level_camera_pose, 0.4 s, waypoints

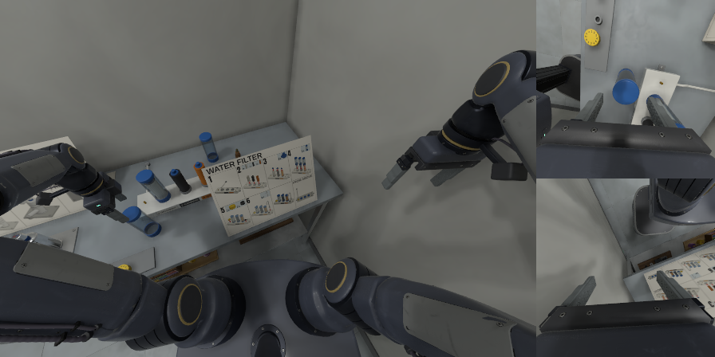R 336 338 240, 0 100 0, -100 0 -7, 110. L -469 520 266, 0 100 0, -50 0 87, 79. Base. Camera 720, 0 80 59, 100 0 0
R584584310500600500400500493110 L383630316500600500450500587079 B500500500

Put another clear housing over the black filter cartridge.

L383653316500600500450500587079
